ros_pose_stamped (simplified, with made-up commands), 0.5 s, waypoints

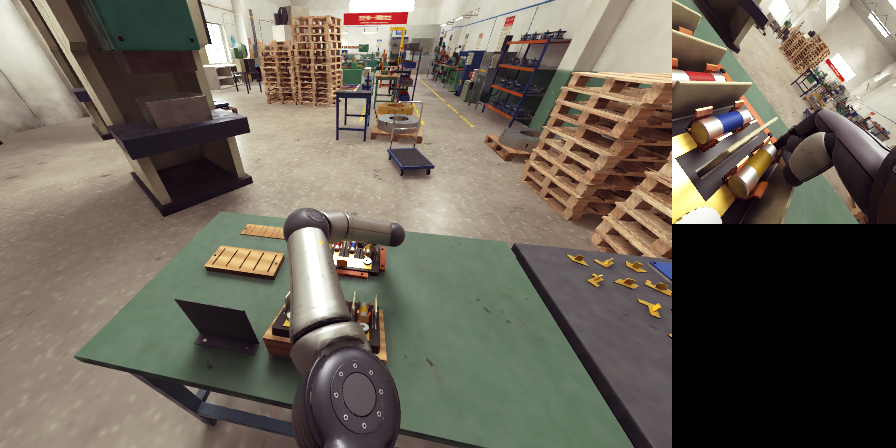R 46 -719 893, 12 -22 -97, 23 -94 24, 0, tips 17 37 67, 15 40 104, 5 37 62, -8 34 53. Base. Head -80 38. Camera 64 -86 1457, 14 -78 -62, -98 -17 0
pose: {position: {x: 0.0465, y: -0.7195, z: 0.8929}, orientation: {x: 0.984, y: 0.123, z: 0.048, w: 0.118}}
gripper: {position: 0.0000}
thumb: {thumb_x: 0.0174, thumb_y: 0.0369, thumb_z: 0.0674}
index: {index_x: 0.0148, index_y: 0.0399, index_z: 0.1044}
middle: {middle_x: 0.0051, middle_y: 0.0365, middle_z: 0.0621}
ring: {ring_x: -0.0081, ring_y: 0.0342, ring_z: 0.0535}
base: {forward: 0.0000, left: 0.0000, turn_left: 0.000}
head: {pan: -1.396, tilt: 0.662}

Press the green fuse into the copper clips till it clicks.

pose: {position: {x: 0.0467, y: -0.7207, z: 0.9077}, orientation: {x: 0.984, y: 0.122, z: 0.052, w: 0.116}}
thumb: {thumb_x: 0.0174, thumb_y: 0.0370, thumb_z: 0.0674}
index: {index_x: 0.0148, index_y: 0.0395, index_z: 0.1050}
middle: {middle_x: 0.0051, middle_y: 0.0369, middle_z: 0.0619}
ring: {ring_x: -0.0081, ring_y: 0.0342, ring_z: 0.0563}
base: {forward: -0.0003, left: 0.0000, turn_left: 0.000}
